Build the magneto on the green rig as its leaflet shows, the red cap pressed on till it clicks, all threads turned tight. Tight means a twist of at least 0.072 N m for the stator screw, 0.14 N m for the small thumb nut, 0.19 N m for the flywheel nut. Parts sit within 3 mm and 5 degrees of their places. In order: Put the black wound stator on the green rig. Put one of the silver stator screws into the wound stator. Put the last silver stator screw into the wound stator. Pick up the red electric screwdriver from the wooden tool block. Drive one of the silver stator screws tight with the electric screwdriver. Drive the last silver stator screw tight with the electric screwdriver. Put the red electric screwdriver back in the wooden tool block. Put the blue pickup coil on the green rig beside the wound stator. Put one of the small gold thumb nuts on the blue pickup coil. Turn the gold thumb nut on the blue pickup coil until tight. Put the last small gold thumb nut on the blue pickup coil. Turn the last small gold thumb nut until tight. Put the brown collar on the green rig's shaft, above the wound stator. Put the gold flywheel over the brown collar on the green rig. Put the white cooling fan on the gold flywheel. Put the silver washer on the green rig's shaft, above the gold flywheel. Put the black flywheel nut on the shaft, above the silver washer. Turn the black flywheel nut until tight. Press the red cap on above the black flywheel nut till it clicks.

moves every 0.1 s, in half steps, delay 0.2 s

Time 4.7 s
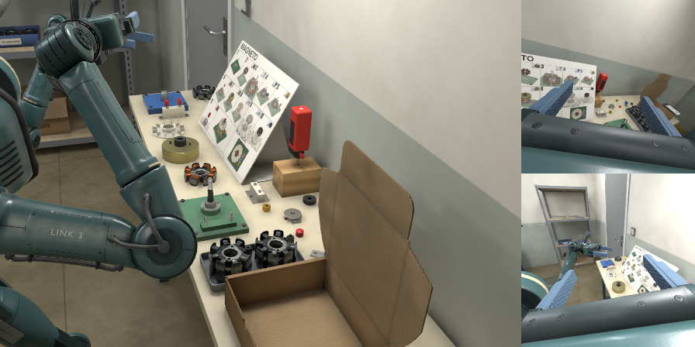C530 R432565483498506600598479503110e470618395 L432597574597506478479486403110e350658559

hold
R500494500 L500494500
R500482500e500482500 L500482500e500482500
R500464500e500464500 L500464500e500464500
R500452500e500452500 L500452500e501452502
R500446500e501448502 L500448500e501450506
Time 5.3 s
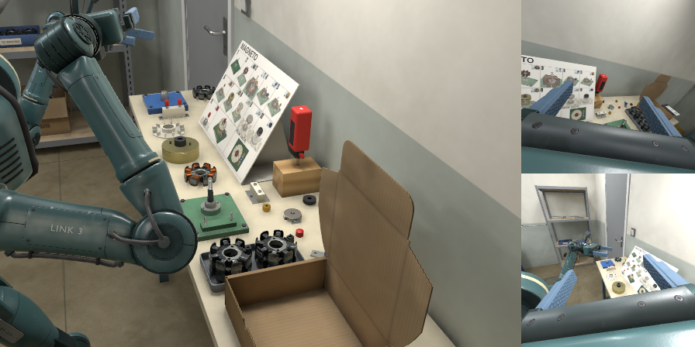C530 R432562483498506600598479504110e470616396 L432594574597506478479486403110e350657559

R500452500e501454502 L500454500e499454503
R500458500e500458500 L500458500e500458500
R500466500e499464498 L500464500e500464496
R500478500e498478495 L500478500e500474491
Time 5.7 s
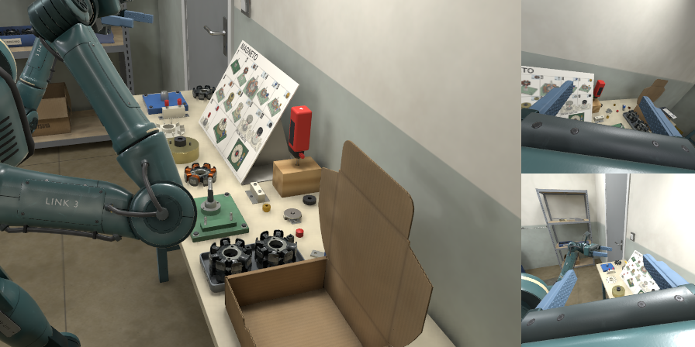C530 R432551483498506600598479504110e470606396 L432584574597506478479486403110e350646560

hold
hold
hold
R500498500
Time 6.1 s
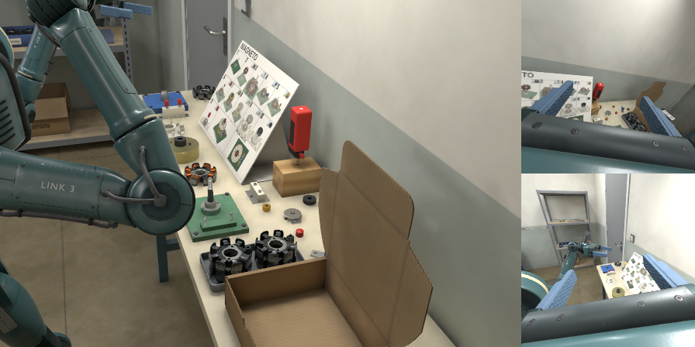C530 R432548483498506600598479503110e470601395 L432580574597506478479486403110e350641558

hold
R509512496496504500500 L505512498502500504500
R528532490487510501500 L514536492503502512500
R547556482477516503500 L523562488504504520488
R559574476471522504500 L529580485507506525500
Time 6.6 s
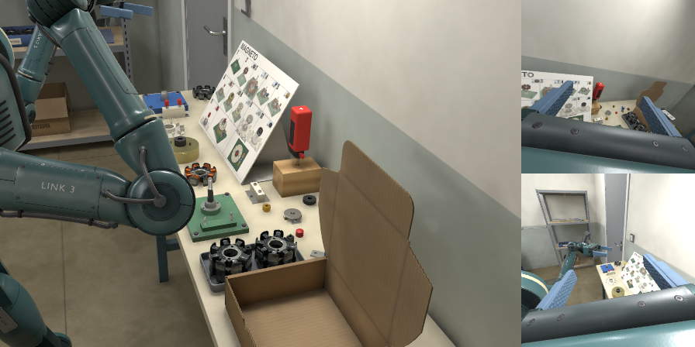C530 R433549483499508600598479503110e470601395 L433581574597507478479486403110e350641559

R566590471467528505500 L532598484509508531500
R572604464465532509500 L538610481511508535500
R570612456462536512500 L540618481514508537500
R566618451463538514500 L541622480515508539500
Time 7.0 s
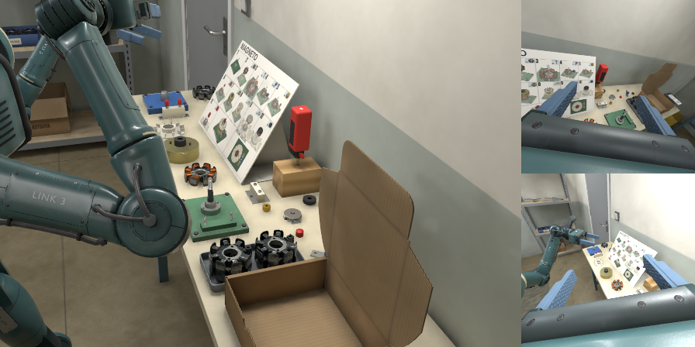C530 R445564478514527595598481491110e469603384 L439597570593526475478487403098e347641558

R561620449465538515500 L540622481514508537500e506486515
R557620445466538517500 L540622481514508537500e519488514
R551620443469540520500 L539620479516508537500e529488516
R545620443472540521500 L538620481519508538500e540490515
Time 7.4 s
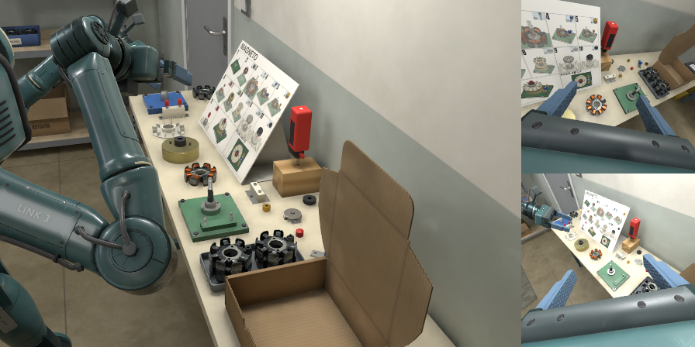C530 R459589468534553578594486469110e465607372 L448623566581553474475491404098e346638560

R542620440473540523500 L536618482518508536500e550496509
R539620439474540526500 L534610483517508534500e557502501
R534618439477538527500 L532600484515508530500
R530612439480536529500 L527584486513506525500
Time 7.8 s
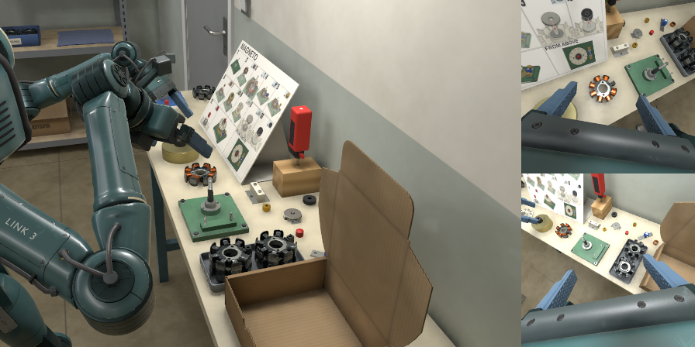C530 R469614456543573553583491445110e460613364 L456649562561576478471495404098e354637563

R524600444485534526500 L521568489511504521500
R518586451488530523500 L516550491509504516500
R511568460490524517500 L511532495507502510500
R506552469493518514500 L504514498
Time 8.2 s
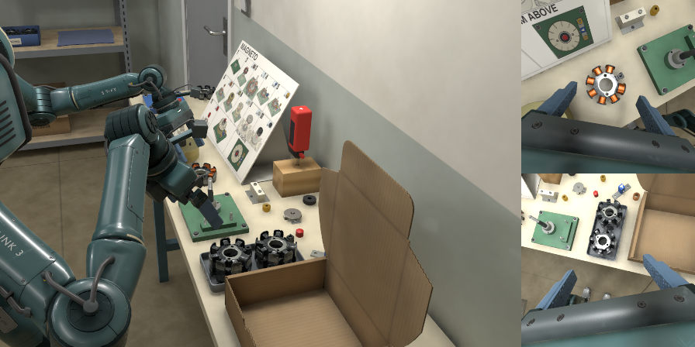C530 R476639443537588530566498425110e454619357 L462668559544588484467499406098e365638561

R505534481497512508500
hold
R499502498 L500500500
hold
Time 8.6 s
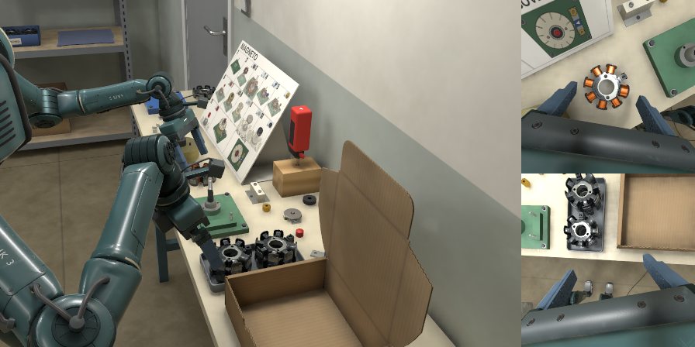C530 R478651436531593521555500416110e450621354 L464673559540591486466500406098e368639560

hold
L506522499500502500500
L515542500500506500500
L514546498
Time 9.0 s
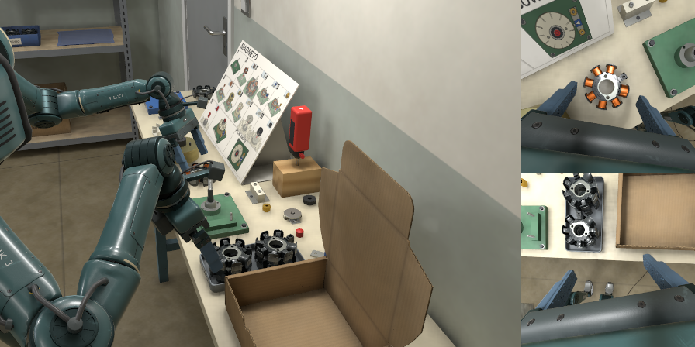C530 R478651436531593521555500416110e450621353 L464673559540591486466500406098e368639560

L510534498
L504520498
hold
hold
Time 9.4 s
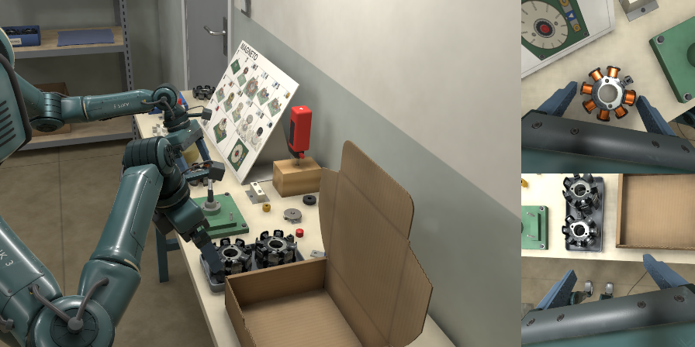C530 R478651436531593521555500416110e450621353 L466681559539591485464500407098e370640558

L500500500500500500479
hold
hold
hold
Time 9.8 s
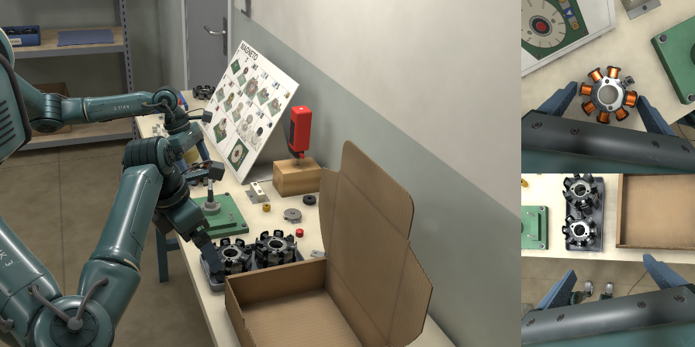C530 R478651436532593521555500416110e450621353 L467682559539591485464500407094e370641558

hold
hold
L502482499500498500500
L503462497498496501500e505496502
L506440484497486499500e508498499
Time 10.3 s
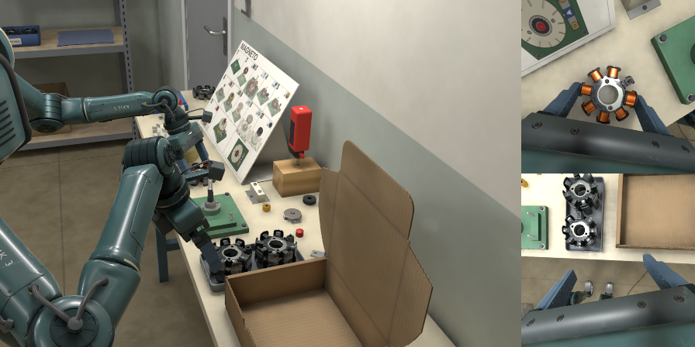C530 R478651436531593521555500416110e450621353 L466682558539591485464500407087e370641558

L509430466497476499500
L515424443500470500500
L518424427498468501500
L521424414498464501500
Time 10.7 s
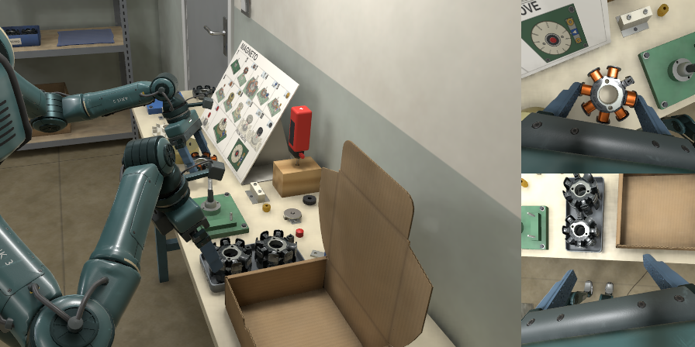C530 R478651436532593521555500416110e450621353 L468669554541591489476499403087e372640558

L524424409497462499500
L526434404499460498500e572484480
L524452405500460500500e572468490
L520478415502464499500e565468489
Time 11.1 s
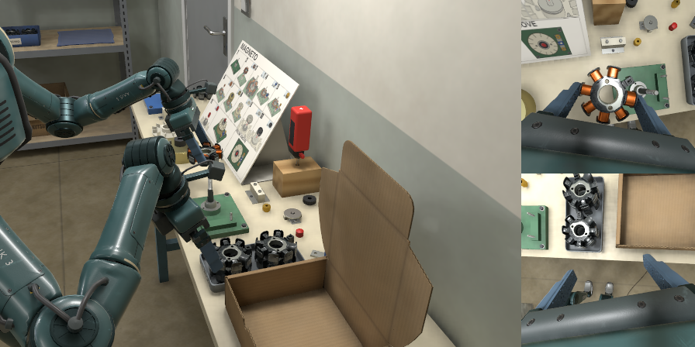C530 R478651436531593521555500416110e450621353 L472654535543590499503498400087e383641553

L516500427502470499500e555476485
L511518450501478502500e535484489
L507524471501486502500e518488496
L501516488e505494502
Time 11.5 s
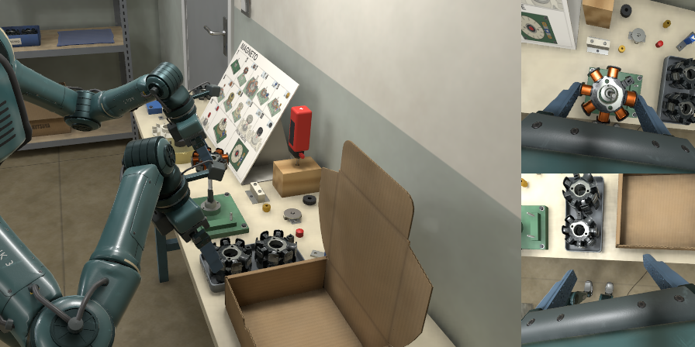C530 R478651436531593521555500416110e450621353 L477651517541590511528499404087e397635550

L500504496e501498502
hold
hold
L497500499501498497500
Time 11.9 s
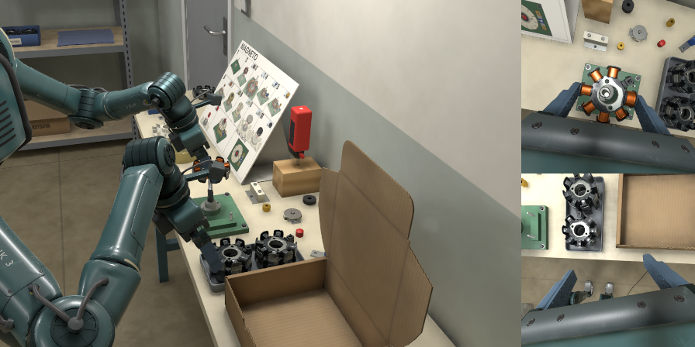C530 R478651436531593521555500416110e450621353 L477654515540591513532500405087e400634549

L495502498e496492511
L496512500e495484519
L498524501e494484520
L498542501e491492515
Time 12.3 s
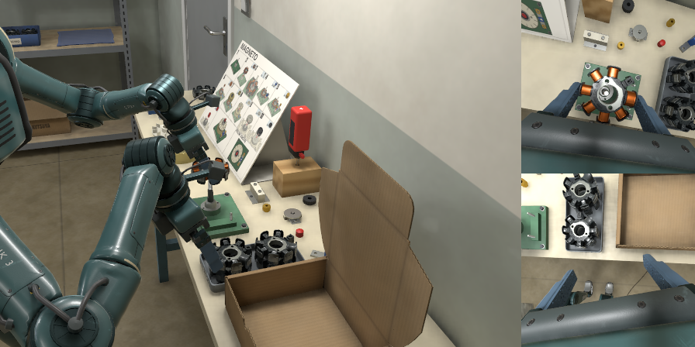C530 R478651436531593521555500416110e450621353 L477655515541590514533500406087e399633550

L500552500e488502507
L500556500
L500556500
L498548501
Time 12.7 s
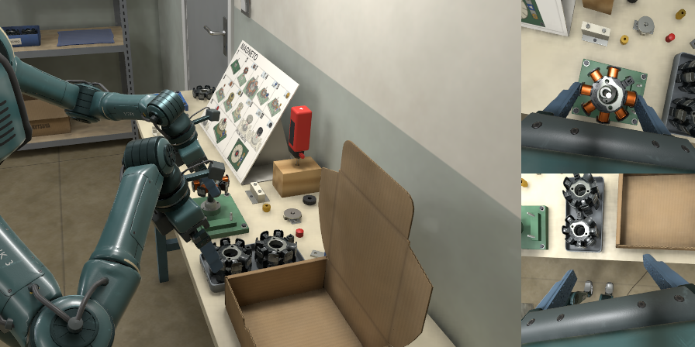C530 R478651436531593521555500416110e450621353 L477665515541590514533500406087e398631553

L499536498
L499518498
hold
hold
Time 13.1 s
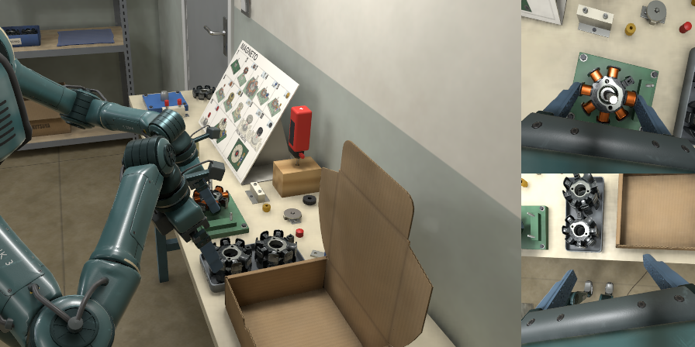C530 R478651436531593521555500416110e450621353 L477674515541590514533500406087e395635552

L498498501
L498500501
L498500501500502500500
L498502501
L498506501
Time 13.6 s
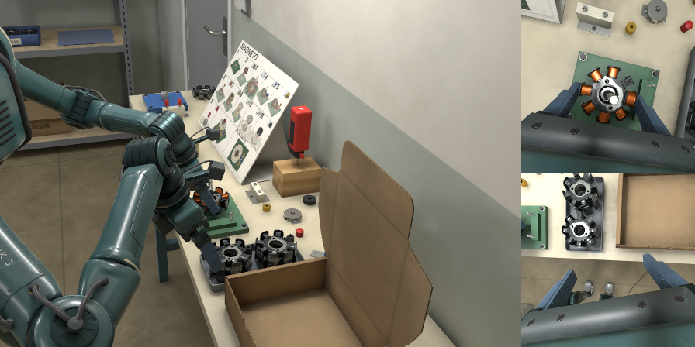C530 R478651436531593521555500416110e450621353 L477675515541590514533500405087e395635552

L500508500
L500508500
L500506500
L500504500
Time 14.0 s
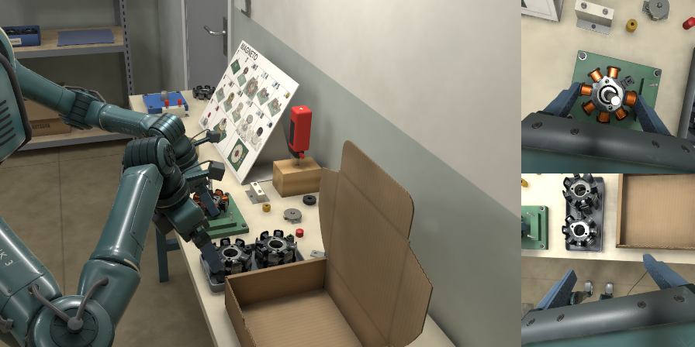C530 R478651436531593521555500416110e450621353 L477677515541590514532500405087e394635552

L500504500
hold
L500498500
hold
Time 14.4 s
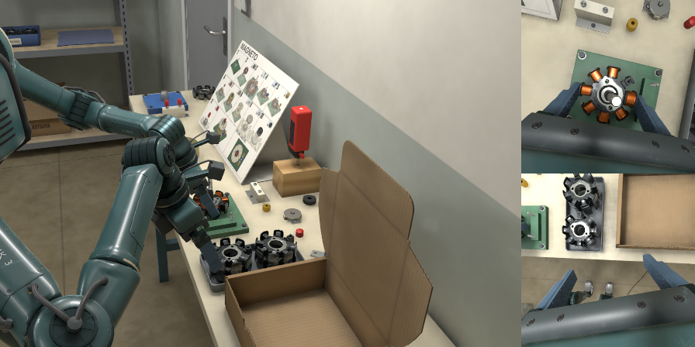C530 R478651436532593521555500416110e450621353 L477677515541590513532499405087e394636552

hold
hold
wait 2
L500500500500500500510
L500500500500500500509
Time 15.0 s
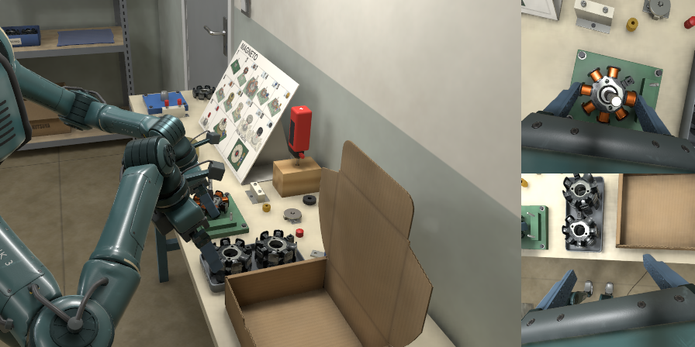C530 R478651436531593521555500416110e450621353 L477677515541590513532500405087e394636552

hold
hold
L498498501
L499480498
L496458500501502502500
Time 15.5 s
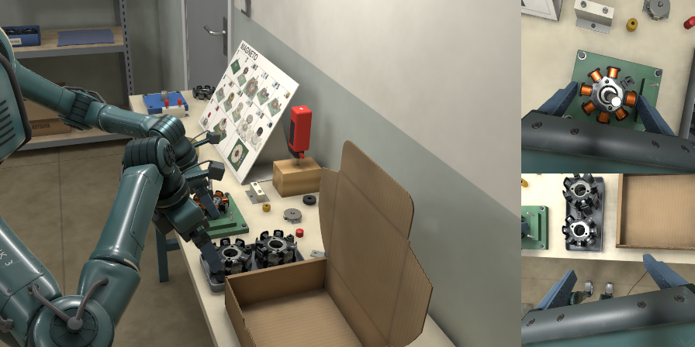C530 R478651436532593521555500416110e450621353 L477677515541590513532500405096e394636552

L479444503501508502500
L456440508499516503500
L434436514498522505500
L422436517499524507500
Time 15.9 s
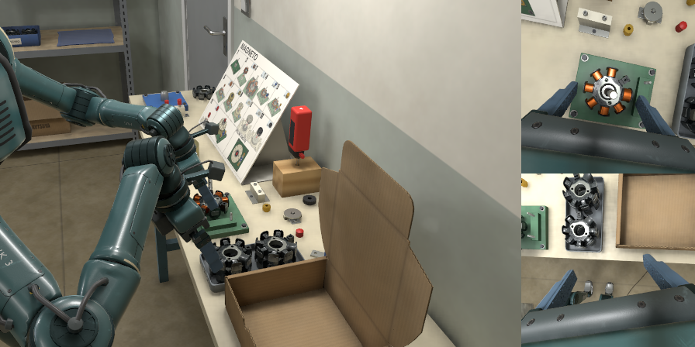C530 R478651436531593521555500416110e450621353 L475669515540591513530500404096e394633554

L424444516499522507500
L432456514500518504500
L446466511500514504500
L460476509500510504500
